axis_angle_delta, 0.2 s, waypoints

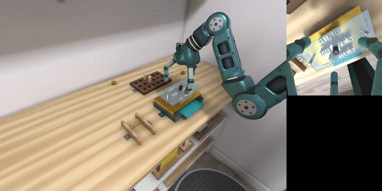R 418 50 923, 1 0 -100, -83 -56 -1, 108, tips 0 -62 153, 54 31 152, -54 31 153. Base. Camera 95 487 1261, 62 -47 -63, -58 -81 2

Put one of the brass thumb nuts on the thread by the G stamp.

position: 2.7 1.5 0.8; rotation: 0.00 0.00 -1.00 0.5; gripper: 10.9; thumb: 0.0 0.0 0.0; index: 0.0 0.1 0.0; middle: 0.0 0.0 0.0
base: 0.0 0.0 0.0
